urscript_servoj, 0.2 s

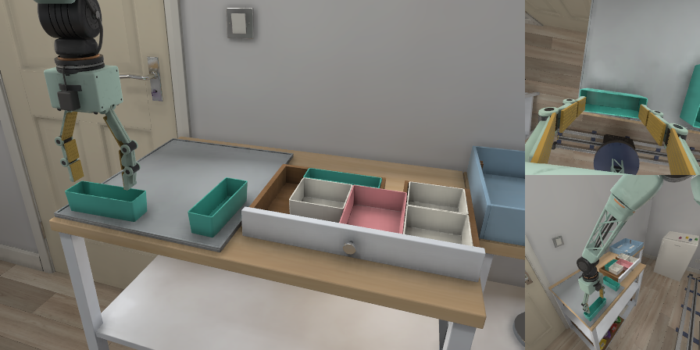R joints -13 47 99 0 34 11, 816 184 96, 0 0 -100, 3 -100 0, 129. Torso joints 186. Base. Camera 147 -441 493, 85 31 -43, 34 -94 -1
servoj([-0.2305, 0.8275, 1.7277, 0.0004, 0.5849, 0.1971])
rq_move(68)
set_torso([0.186])
set_base([0.000, 0.000, 0.0000])

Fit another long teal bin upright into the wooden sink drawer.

servoj([-0.2298, 0.8422, 1.7293, 0.0006, 0.5687, 0.1961])
